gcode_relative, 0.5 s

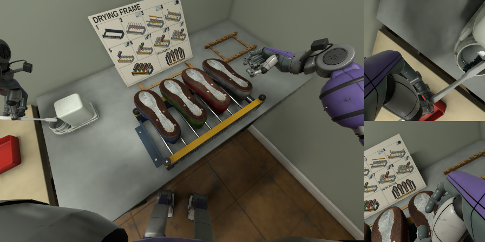R 544 -182 193, -13 81 -57, 99 12 -5, 13, tips 17 27 107, 17 67 108, 6 44 74, -10 40 66. L 302 625 119, -87 -5 -48, -38 -54 75, 0, tips 15 -38 124, 22 -53 125, 5 -52 125, -13 -51 121. Base. Head 6 63. Camera 132 6 535, 45 5 -89, 10 -100 0

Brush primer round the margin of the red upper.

T2 G91 G1 X-1.0 Y-3.6 Z-30.3 A0.4 B0.7 C-0.5 S0.0
